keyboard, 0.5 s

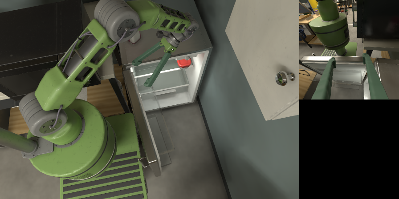R -103 899 561, -68 64 -35, -45 1 89, 121. Camera 1347, -6 91 42, 100 7 0

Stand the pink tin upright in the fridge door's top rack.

> a2 r17 w84 i1 e20 j1
